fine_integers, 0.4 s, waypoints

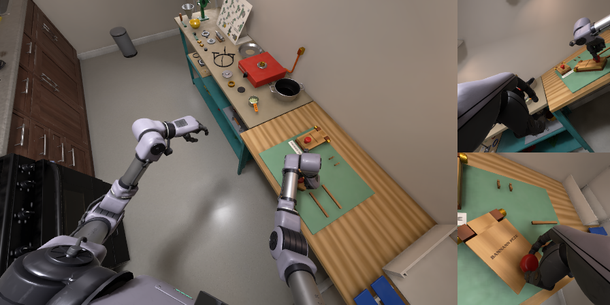R 560 -241 944, -6 25 -97, 6 -97 -25, 17, tips 13 25 124, 22 69 125, 5 45 63, -12 43 55, -28 40 51. L 500 275 1147, 28 -20 -94, -77 53 -34, 24, tips 15 -20 125, 23 -73 125, 5 -44 74, -11 -40 66, -27 -38 59. Base. Camera 217 24 1720, 40 17 -90, 38 -92 0
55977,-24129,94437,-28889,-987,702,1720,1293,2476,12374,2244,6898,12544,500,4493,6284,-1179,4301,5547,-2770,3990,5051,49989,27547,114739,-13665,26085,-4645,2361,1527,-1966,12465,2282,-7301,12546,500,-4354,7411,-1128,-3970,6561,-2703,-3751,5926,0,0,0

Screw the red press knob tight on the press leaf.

55978,-24139,94445,-28862,-1952,832,256,2049,5075,11575,2044,4294,11623,500,4444,6348,-1169,4305,5539,-2769,3994,5045,49951,27514,114719,-13668,26090,-4649,2407,1517,-1970,12468,2264,-7308,12544,500,-4345,7433,-1141,-3978,6554,-2746,-3819,5915,-11,2,-1
